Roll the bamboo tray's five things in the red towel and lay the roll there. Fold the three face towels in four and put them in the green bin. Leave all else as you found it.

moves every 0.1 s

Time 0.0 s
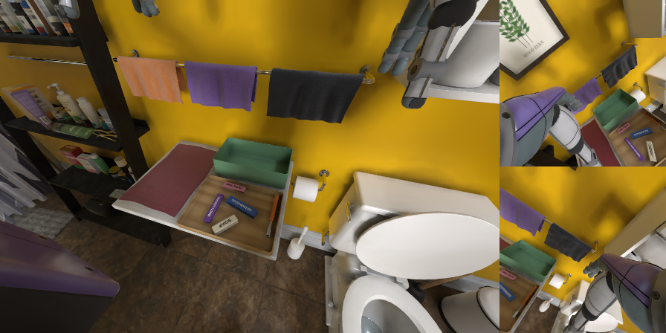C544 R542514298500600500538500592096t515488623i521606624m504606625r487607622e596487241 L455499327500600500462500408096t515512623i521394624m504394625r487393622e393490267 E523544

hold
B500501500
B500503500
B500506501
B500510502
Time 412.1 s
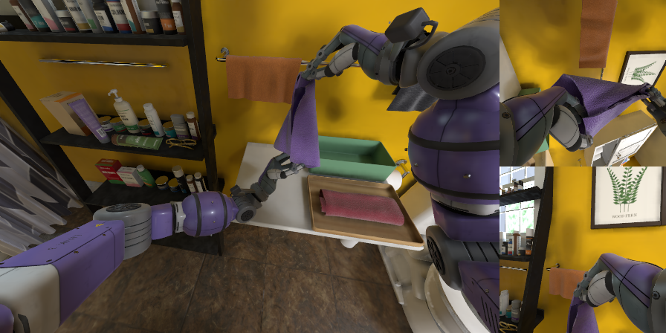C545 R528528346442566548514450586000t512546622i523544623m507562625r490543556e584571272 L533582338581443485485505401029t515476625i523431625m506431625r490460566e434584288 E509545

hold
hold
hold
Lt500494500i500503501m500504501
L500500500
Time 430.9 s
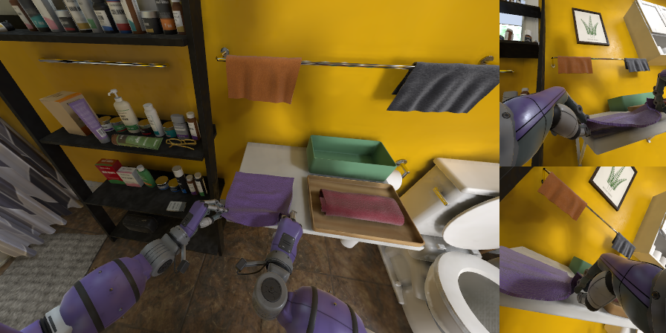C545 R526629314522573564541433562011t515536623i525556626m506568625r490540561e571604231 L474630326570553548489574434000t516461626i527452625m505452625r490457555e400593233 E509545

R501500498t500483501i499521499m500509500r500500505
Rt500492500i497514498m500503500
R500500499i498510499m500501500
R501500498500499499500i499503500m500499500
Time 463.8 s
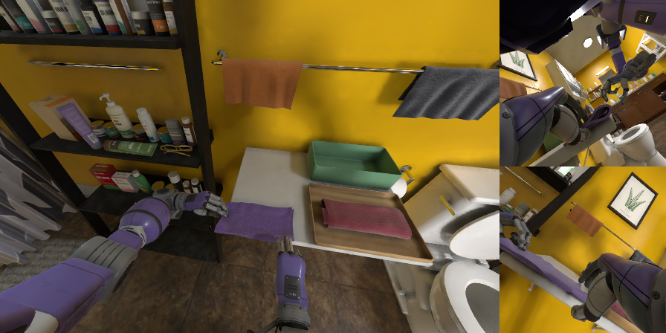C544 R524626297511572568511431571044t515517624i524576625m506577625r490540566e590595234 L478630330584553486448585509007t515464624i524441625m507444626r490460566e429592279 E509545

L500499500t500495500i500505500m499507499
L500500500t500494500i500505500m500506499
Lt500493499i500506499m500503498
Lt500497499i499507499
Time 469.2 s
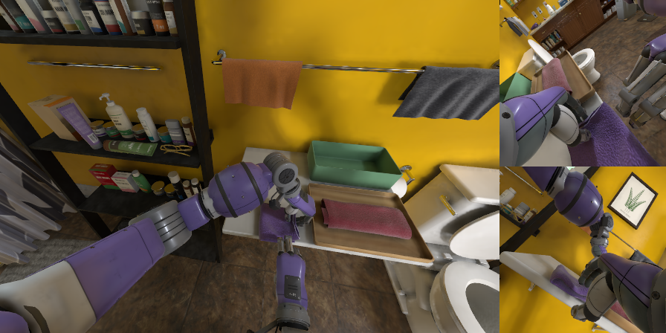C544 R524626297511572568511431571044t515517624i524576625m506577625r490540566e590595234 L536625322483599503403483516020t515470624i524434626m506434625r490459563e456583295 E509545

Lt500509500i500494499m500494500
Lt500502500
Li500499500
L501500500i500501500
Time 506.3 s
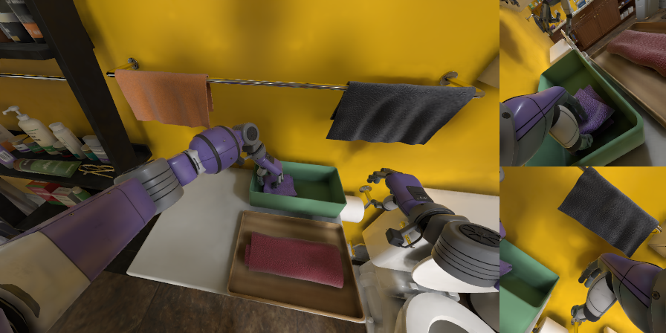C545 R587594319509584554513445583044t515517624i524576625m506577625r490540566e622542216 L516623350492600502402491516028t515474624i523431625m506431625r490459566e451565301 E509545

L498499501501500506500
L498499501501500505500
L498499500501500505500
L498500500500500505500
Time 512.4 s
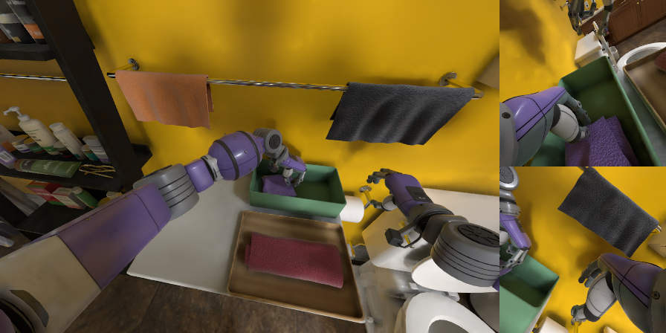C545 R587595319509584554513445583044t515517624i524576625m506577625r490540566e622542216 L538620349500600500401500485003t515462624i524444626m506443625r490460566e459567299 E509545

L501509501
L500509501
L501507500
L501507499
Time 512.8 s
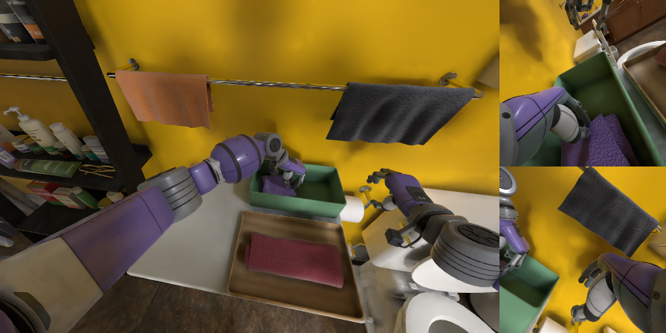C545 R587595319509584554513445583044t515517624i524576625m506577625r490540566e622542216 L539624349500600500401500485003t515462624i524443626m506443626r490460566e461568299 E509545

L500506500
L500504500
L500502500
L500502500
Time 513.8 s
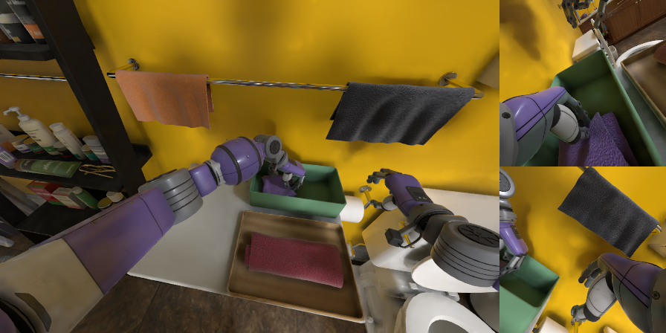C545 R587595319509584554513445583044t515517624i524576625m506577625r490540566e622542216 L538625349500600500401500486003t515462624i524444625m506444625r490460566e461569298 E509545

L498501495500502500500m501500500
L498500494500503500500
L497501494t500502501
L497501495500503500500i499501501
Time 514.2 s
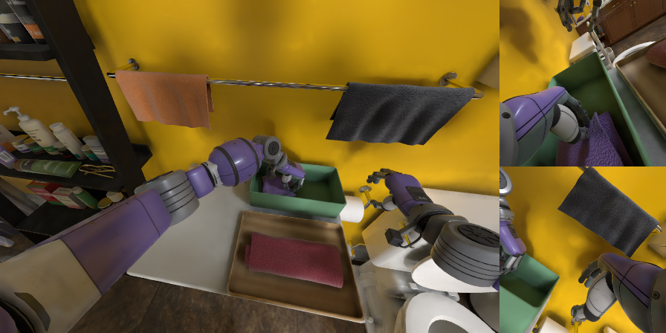C545 R587595319509584554513445583044t515517624i524576625m506577625r490540566e622542216 L538625347500600500401500489003t515462624i524443625m507444625r490460566e459570298 E509545

L497501495e494499502
L497500495500503500500m499500500e494499502
L497500495
L497501495499502500500
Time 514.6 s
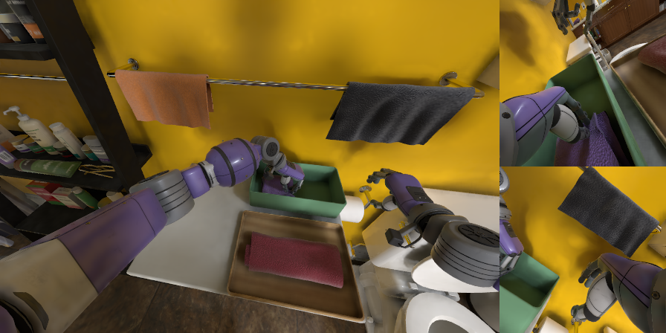C545 R587595319509584554513445583044t515517624i524576625m506577625r490540566e622542216 L536625344500600501400500493004t514463625i523444626m506444625r490460566e456570298 E509545

L498501495499502500500t501502500
L498501496500502500500i501500499
L499501497500502500500t502501500
Li501499500
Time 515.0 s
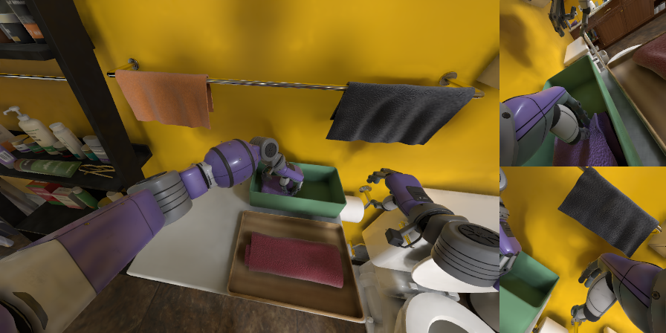C545 R587595319509584554513445583044t515517624i524576625m506577625r490540566e622542216 L536625343500600500400500496004t514463624i524444625m506444625r490460566e455570298 E509545

L500500499
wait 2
Lt501504500i500496500m500497500
L500499500t501510500i500489500m500490500
L500497500500499500500t501518500i500482499m501482499
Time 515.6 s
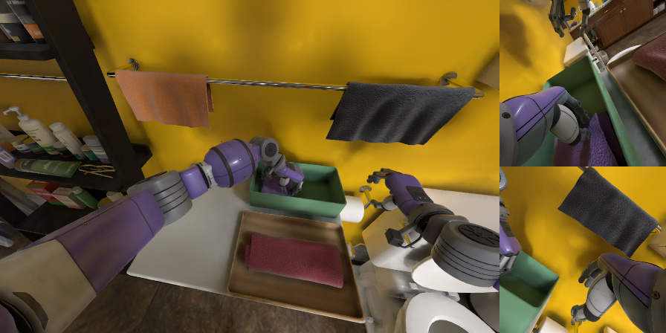C545 R587595319509584554513445583044t515517624i524576625m506577625r490540566e622542216 L536625343500600500400500496010t515466624i524440625m506441625r490460566e455570298 E509545

L499495500t501520500i500484500m501480500
L499494500500499500500t501516499i500493500m500489500
L499492500500498500500t500505500i500500501m500499501
L499490500500497500500t499496500m500504500
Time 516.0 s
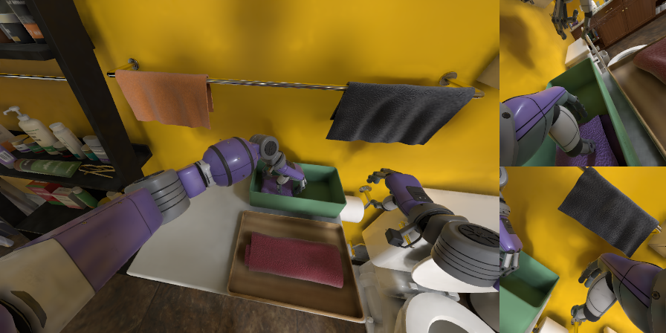C545 R587595319509584554513445583044t515517624i524576625m506577625r490540566e623542216 L535623343500600500400500494045t516485624i524426625m507423625r490460566e454570298 E509545

L498489500500497499500m500504500
L498487500500495498500t499495500
L497486499500493498500
L496484499500492497500
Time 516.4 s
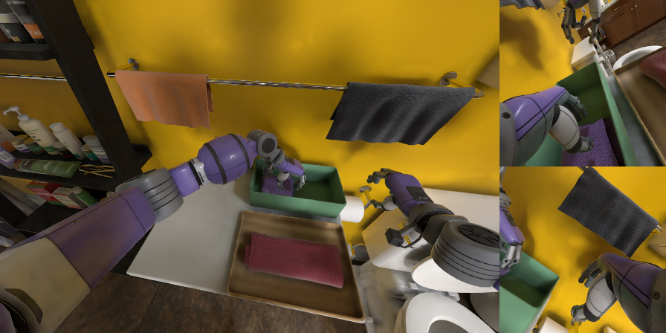C545 R587595319509584554513445583044t515517624i524576625m506577625r490540566e622542216 L534617343502600500401502486037t515479624i524427626m507428625r490460566e449569299 E509545

L496483499501491496500
L495482499501489496500
L495481499501489496500
L495481499501489496500
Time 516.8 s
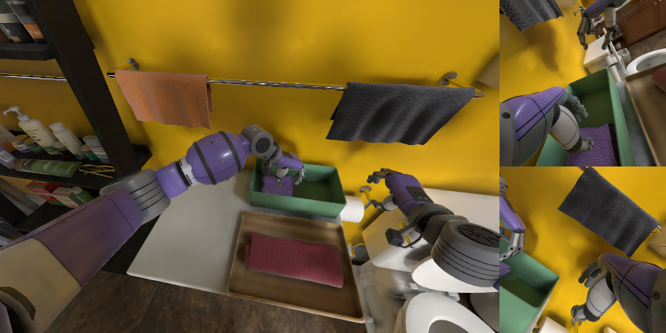C545 R587595319509584554513445583044t515517624i524576625m506577625r490540566e622542216 L533610342508600503404508472036t515479624i524427626m507428625r490460566e443570298 E509545

L496482499501490496500
L496484500501491497500
L497488499501493498500e491497500
L498492499501495498500
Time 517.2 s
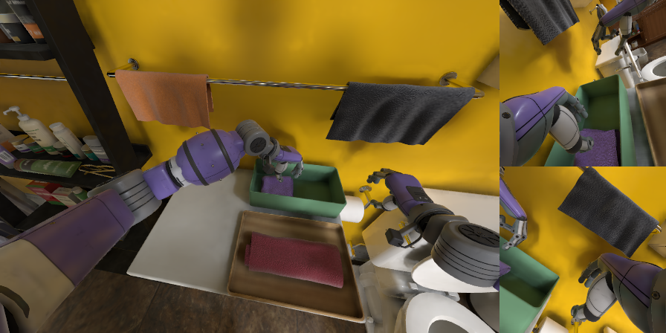C545 R587595319509584554513445583044t515517624i524576625m506577625r490540566e623542216 L531603342512599505409513460036t515479624i524427626m507428625r490460566e438569298 E509545

L499495500500497499500
hold
hold
L500500500
hold
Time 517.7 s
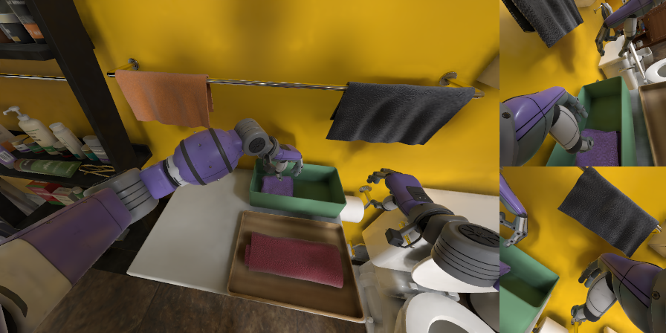C545 R587595319509584554513445583044t515517624i524576625m506577625r490540566e622542216 L531602342512599506411514457036t515479624i524427626m507428625r490460566e437569298 E509545

hold
B499497500
B496492500
B493486500
B490480500
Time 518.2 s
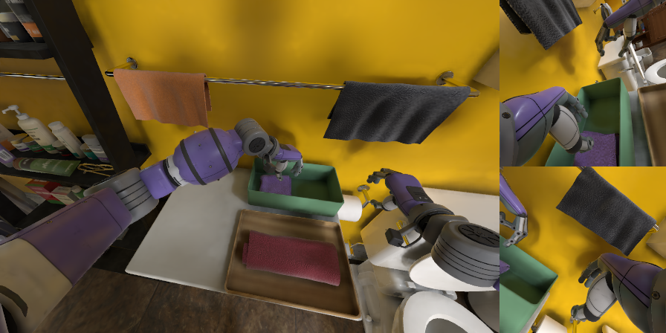C545 R584594323508584554513445583044t515517624i524576625m506577625r490540566e620541220 L528601345512599506411514457036t515479624i524427626m507428625r490460566e435568300 E509545

B487474500
B485470500
B484468500
B483466500
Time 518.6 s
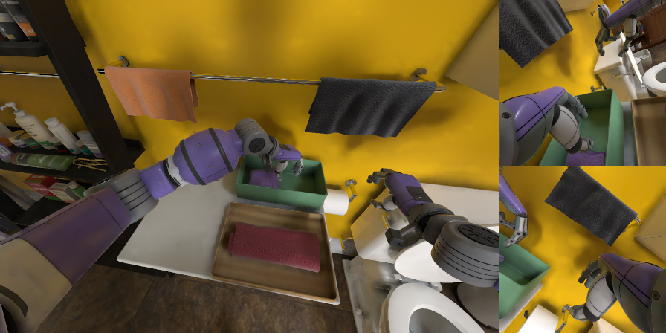C544 R586596324508584554512445583044t515517624i524576625m506577625r490540566e624544221 L530603346512599506411514456036t515479624i524427626m507428625r490460566e437570300 E509545

B482464500
B481463500
B482463500
B483465500
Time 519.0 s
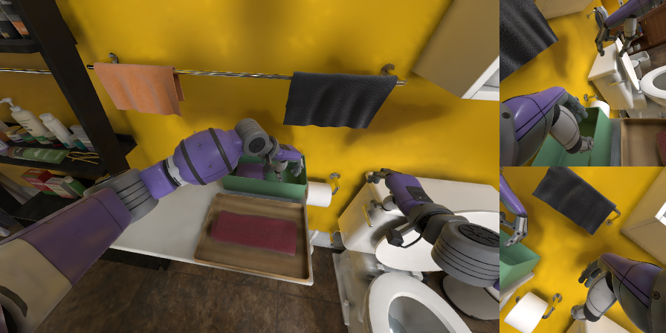C545 R591595320508584554513445583044t515517624i524576625m506577625r490540566e627542217 L535602342512599506411514457036t515479624i524427626m507428625r490460566e441569298 E509545

B484468500
B485471500
B487475500
B490480500
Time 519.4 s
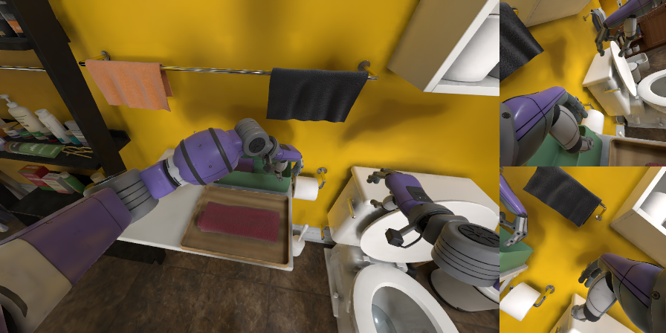C544 R586596317508584554513445583044t515517624i524576625m506577625r490540566e622544215 L530603340512599506411514457036t515479624i524427626m507428625r490460566e436571295 E509545

B493486500
B496491500
hold
hold
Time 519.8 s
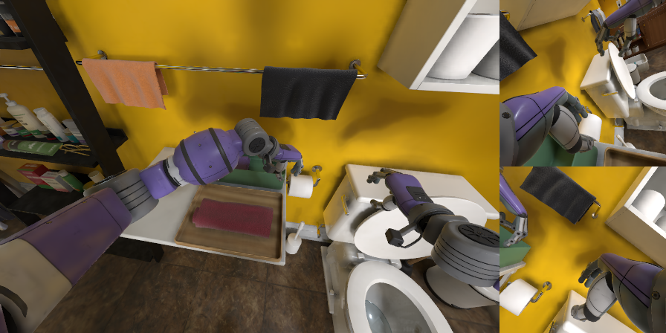C544 R591594323508584554513445583044t515517624i524576625m506577625r490540566e627542220 L535601345512599506411514457036t515479624i524427626m507428625r490460566e441568300 E509545

hold
hold
hold
R499499500t500502500i500499500m500499500 L499498499500499499500
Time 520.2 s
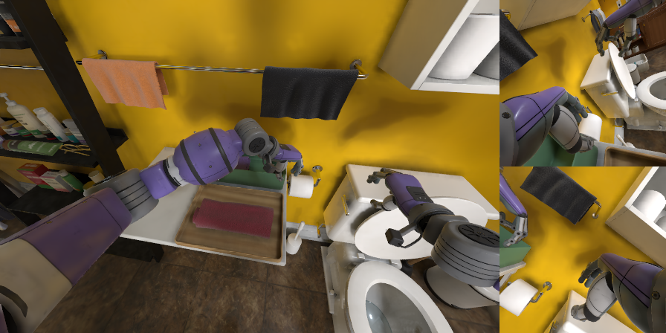C544 R591594323508584554513445583044t515517624i524576625m506577625r490540566e628541220 L535601345512599506411514457036t515479624i524427626m507428625r490460566e442568300 E509545

R497497502501500500500i500500501 L497496499501497498500
R494494503502500500500t501507499i500498500m500497499r500500499 L495493499502494496500
R491492504503500500500t500502500m500498500r500501500 L493490498503492495500
R489490505504500499500t500503500i500497500m500498500r500501500 L491487497504490493500
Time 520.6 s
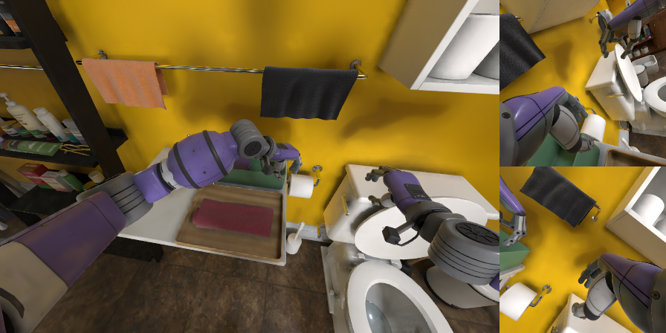C544 R589592324508582556513443581038t515522624i524575625m506574625r490540566e627542221 L533598345517598510415519450036t515479624i524427626m507428625r490460566e438570298 E509545

R487488506504500499500t500508499i499494499m500496499r500500498 L489485497506488492500
R486487507504500499500t500501500i500499500m500499500r500499500 L488484496506486492500
R485486507505500499500t500497500 L489484496507486492500
R486486507505501499500t500495501i501502501m500501501 L489484496507487492500
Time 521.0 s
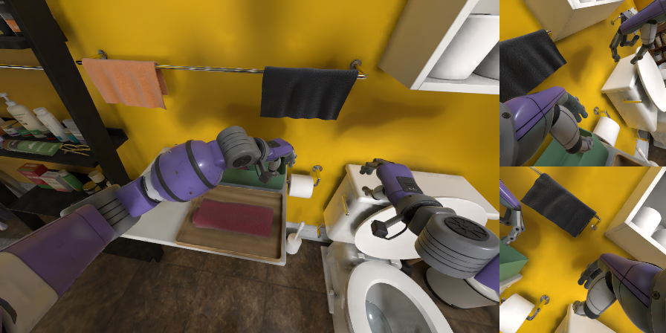C544 R584587327509579560512439578032t515525624i523571625m506572625r490540565e627545225 L529592344524595520427531439036t515479624i524427626m507428625r490460566e432575293 E509545

R486486507505501500500 L489483496508487492500
R486487507505500500500 L489483496508486493500
R486487507505500499500 L490484496508486494500
R486486507505500499500 L490483497509487494500
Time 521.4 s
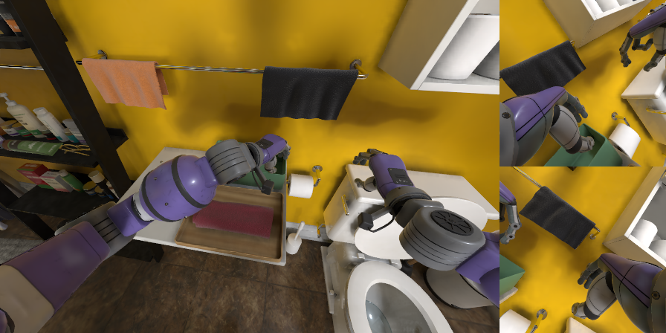C544 R577580330510574567512433573037t515521624i524573626m506573625r490540566e625549230 L524583343529588538447548430036t515479624i524427626m507428625r490460566e430581287 E509545

R487485507506500499500 L491483499510487494500
R487484509507500499500 L492482501511488493500
R487483510508500499500 L494481503511489493500e507510492
R488482511509500498500e494507515 L495479505513490494500
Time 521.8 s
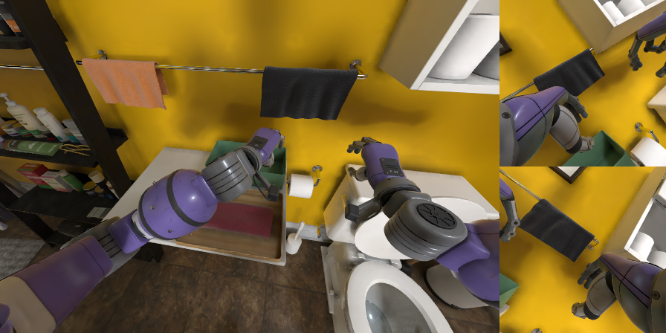C544 R571573334511567573511426566037t515521624i524573626m506573625r490540566e623553235 L521575344529578556465563431036t515479624i524427626m507428625r490460566e432586282 E509545

R489481511510500498500e494506515 L497479506514490495500
R489480511510500499500e493507515 L497479507514491495500
R489480511510500499500e492508514 L497479508514491495500
R489479512511500498500e491508515 L497478508514491495500
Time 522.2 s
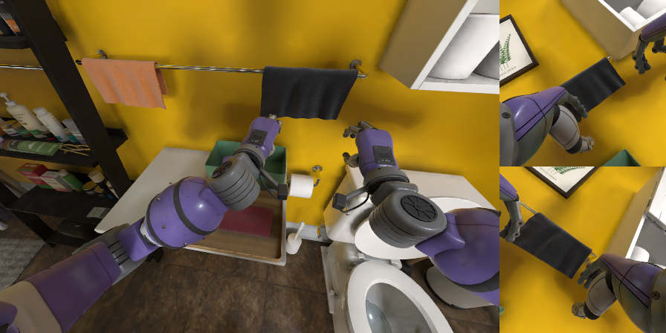C544 R567564339513556582509417555037t515521624i524573626m506573625r490540566e620556241 L519565348526562574479578441036t515479624i524427626m507428625r490460566e436589280 E509545

R488480512511500498500 L498479508515491495500
R490481511510500498500 L498479509515491496500
R491480511511500498500 L498478509515492497500
R493479512511500498500 L499478509514494497500
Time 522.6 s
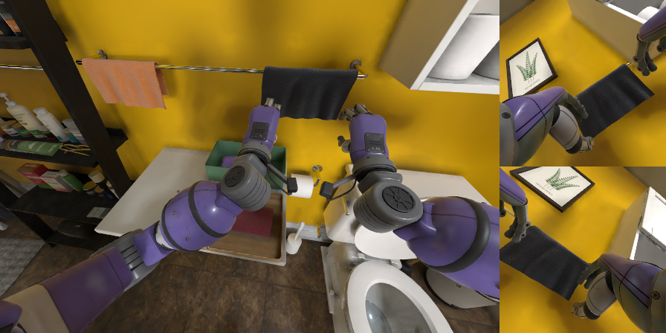C544 R563556344514544589507410543037t515521624i524573626m506573625r490540566e617559248 L518557351519546587490589455036t515479624i524427626m507428625r490460566e442592279 E509545

R495478512512500498500 L499478510514495497500e507498505
R498477512513500498500 L501477511514497498500
R500477513513500498500e495500510 L502476512514499498500
R501477513513500498500e496498510 L502476513513500498500
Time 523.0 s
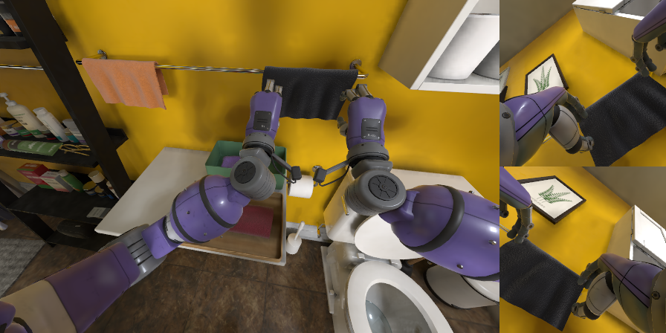C544 R561545350516524596504403524037t515521624i524573626m506573625r490540566e614560252 L518545357515524596496597476036t515479624i524427626m507428625r490460566e445591281 E509545

R501478512513499498500 L501478513512500498500
R502481512511500499500 L502481513511500498500
R503484513509500499500 L502484512509500498500
R502489513506500499500 L502489512506500499500
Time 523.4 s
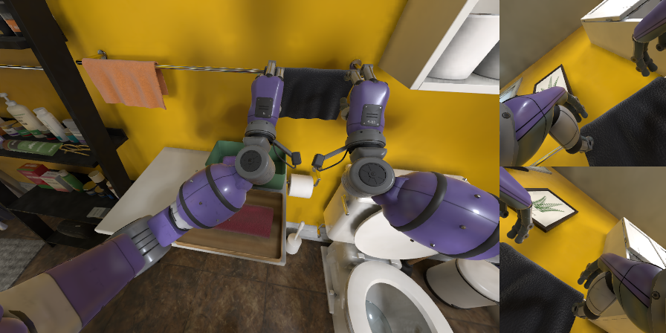C544 R562537355516510598502401510037t515521624i524573626m506573625r490540566e611560256 L519537362516510598498599490036t515479624i524427626m507428625r490460566e447588285 E509545

R502492512504500499500 L501491512504500499500
R501494510 L502494511503500499500
R501496508502500500500 L501496509502500500500
R501498506 L501498506
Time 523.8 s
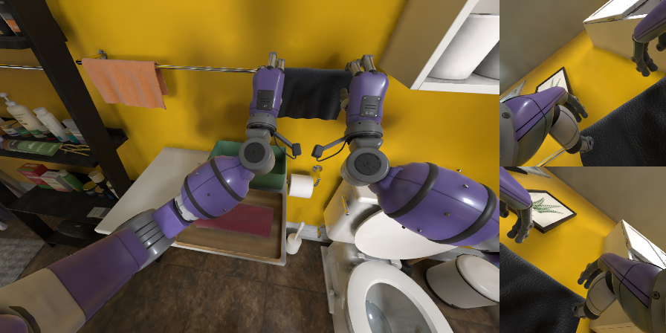C544 R563533360516504599501400504037t515521624i524573626m506573625r490540566e610560259 L519533367516504599499600496036t515479624i524427626m507428625r490460566e449586287 E509545

R501499504 L500499503
hold
hold
hold
R500499501 L501499501
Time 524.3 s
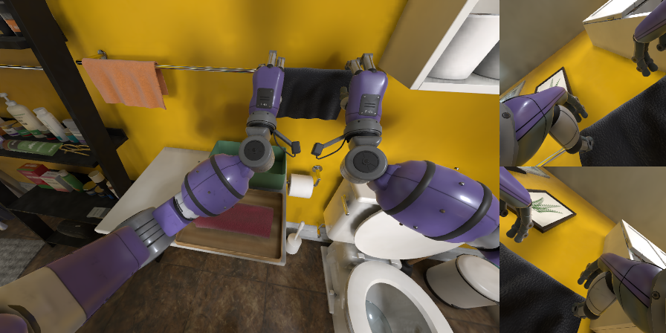C544 R563533361516504599501400504037t515521624i524573626m506573625r490540566e609561259 L519533368516504599499600496036t515479624i524427626m507428625r490460566e449586288 E509545

R500499502 L501499503
R500498504 L501498505
R501498506 L500497506
R501497508 L501497507
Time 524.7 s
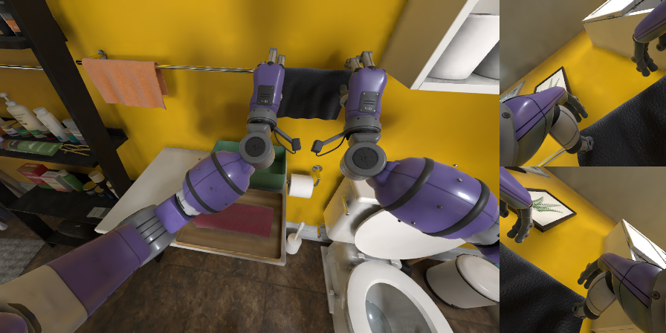C544 R563532363516504599501400504037t515521624i524573626m506573625r490540566e609560260 L520532370516504599499600496036t515479624i524427626m507428625r490460566e450585289 E509545

R501497509 L501497509e501494506
R501498509 L501498509e501494506
R501499508 L501499508
R501500506e499496504 L501500506
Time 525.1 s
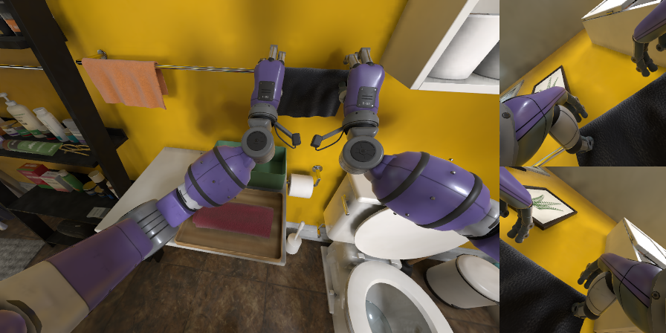C544 R564531366516504599501400504037t515521624i524573626m506573625r490540566e607560262 L520531373516504599499600496036t515479624i524427626m507428625r490460566e451583291 E509545

R501500504 L501499505
R501500503 L500500504
R500500503 L500500502
L500500501
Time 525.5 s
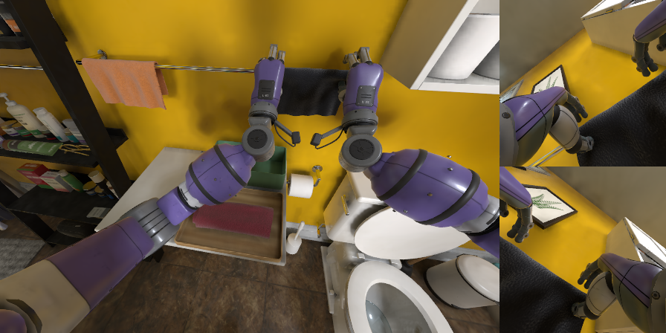C544 R564531368516504599501400504037t515521624i524573626m506573625r490540566e607559263 L520531374516504599499600496036t515479624i524427626m507428625r490460566e451582291 E509545

hold
hold
hold
hold
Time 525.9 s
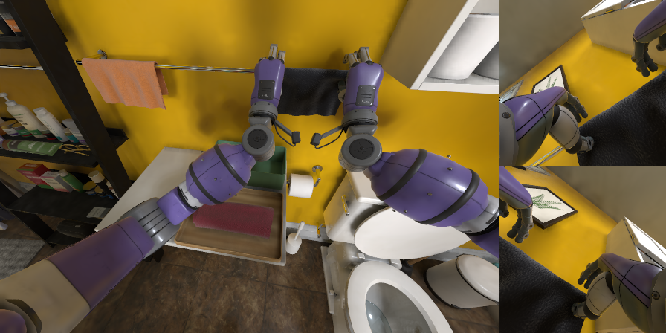C544 R564531368516504599501400504037t515521624i524573626m506573625r490540566e607559263 L520531375516504599499600496036t515479624i524427626m507428625r490460566e451582291 E509545

hold
hold
Rt500506500i500493500m500495500 Lt500497500i500506499m500504500
L500501500
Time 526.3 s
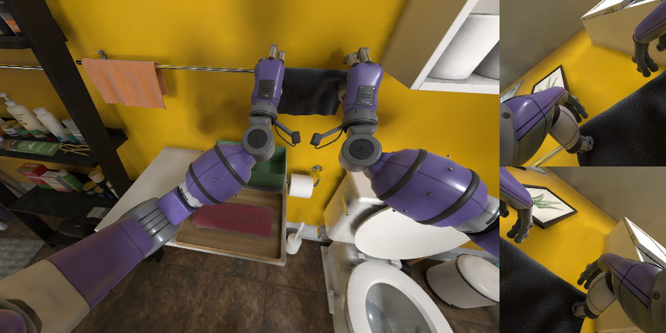C544 R564531368516504599501400504034t515522624i524571626m506572625r490540566e607559263 L520531375516504599499600496035t515479624i524429626m507429625r490460566e451582291 E509545

R500501500i500493500m500495500 Lt500496500i500506500m500504500
Rt500505500i500493500m500495500 Lt500496500i500504500m500504500
Rt500506500i500493500m500495500 Li500504500m500504500
Ri499493500m500495500 Lt500496500i500505500m500504500
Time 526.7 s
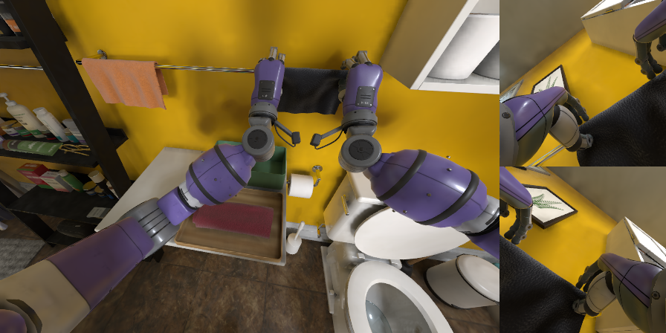C544 R564532368516504599501400504021t515526625i524560626m506564626r490540566e607559263 L520531375516504599499600496024t515475624i524436625m506435625r490460566e451582291 E509545

Rt500507499i499493499m500495499 Lt500496500i500504500m500504500
Rt500503499i500493499m500495500 Lt500495500i500504500m500504500
Ri500493499m500495500 Lt500494500i500505500m500504500
Ri500493499m500496500 Lt500493499i500505500m500504500
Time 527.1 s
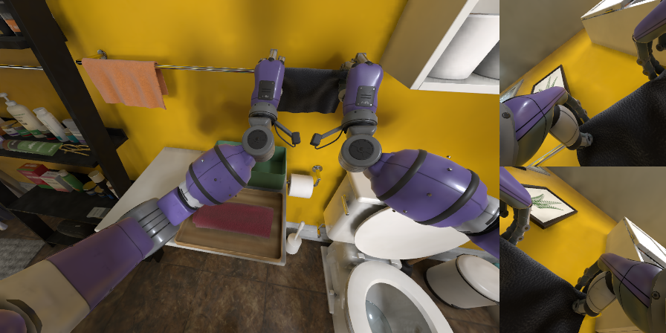C544 R564531368516504599501400504017t515525625i525556626m506558625r490540566e607559263 L520531374516504599499600496017t515474625i524442625m506440625r490460566e451582291 E509545

Ri499493499m500495500 Lt500498499i500505500m500504500
Ri499498499m500495500 Li500506500m500504500
Rm500495500 Li499506499m500505500
Rm500494499 Li499507499m500505500
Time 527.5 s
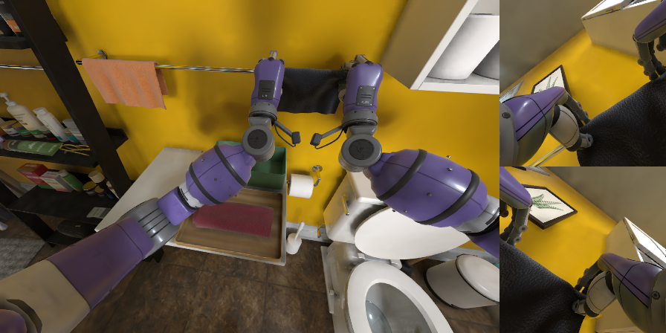C544 R564531368516504599501400504016t515525625i525555626m506555627r490540566e607559264 L520531374516504599499600496015t515475625i525445626m507444626r490460566e451582291 E509545

Rm500493499 Li499507499m500505500
Rt500508499i499496499m500496498 Li499503499m500506500
Rt501513497i498493498m499494496r500501498 L500501501500500500500m500507500
Rt501518496i498491497m499492495r500500497 Li499503499m499506499
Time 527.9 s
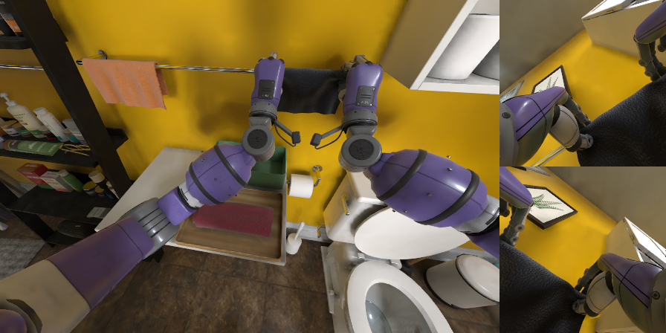C544 R564531368516504599501400504015t515526625i524555626m506555627r490540565e607559264 L520531374516503599499600497014t515477625i524447626m507447628r490460566e451582292 E509545

Rr500500497 Lt501490499i499508498m499505497
Rr500500497 Lt501485497i498509497m499507495r500500497
Rm499491496r500500497 Lt501482496i497511496m499508494
Rr500500497 Lm499509495r500500497
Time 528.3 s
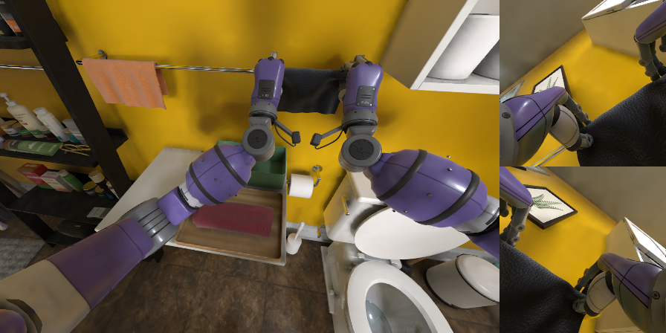C544 R564531368516504599501400504014t515526625i524555626m506555627r490540561e607559264 L520531374516503599499600497013t515476625i525448626m507447626r490460563e451582292 E509545

Rr500500497 Lm499508496r500500497
R501502501t501517496i498491497r500501497 L500504501
R501503501 Lr500500497
Rr500501498 L501505501r500499497
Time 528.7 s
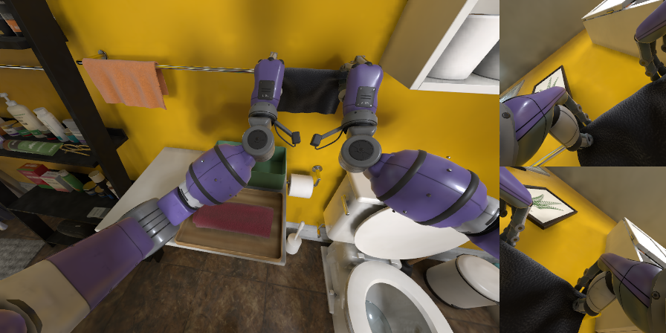C544 R564531368516504599501400503013t515527625i525555626m506555627r490541558e607559264 L520531374516503599500600497013t515475625i525447626m507447626r490460560e451582292 E509545

R500504501r500501499 L501506501
Rr500501499 Lr500499498
R500504501m500490495r500501499 L501506502r500499498
Rr500501499
Ri497489496m499489495 Lr500499499
Lr500499499
hold
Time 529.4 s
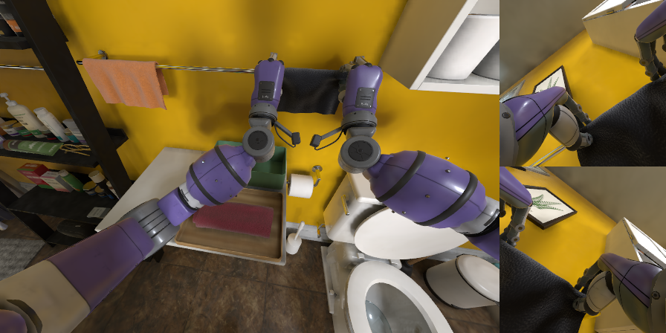C544 R564532368516503599501400503013t515528625i525556627m507556627r490543556e607560264 L520531374516503599500600497013t515474625i526446627m507446627r490457556e451582292 E509545

Rt501516496
hold
Rt501520494i496487495m499487493 Lt502480495i495514495m498512495
Rt501521493i496486495m499486493 L501505501t502479494m498512494
R500503500
L500505500t502479494i496515494
R500503499 L500505499
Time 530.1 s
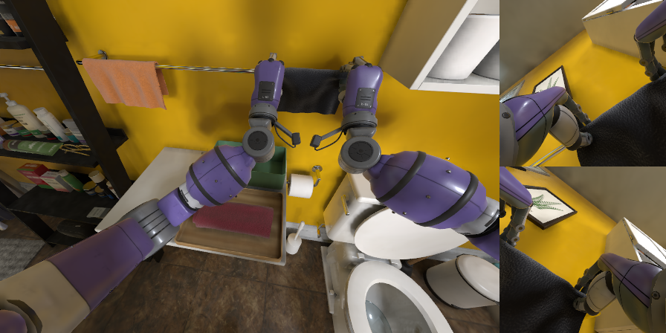C544 R564532367516503599501400503012t515529625i525556627m509556627r490543556e607560263 L520531374516503599500600497012t515473625i525446627m506446627r490457556e451583291 E509545

R500503498 L500505498
R500503497 L500505498
R500503497t502520494 L500505498m499512494
R500503499 L500504500
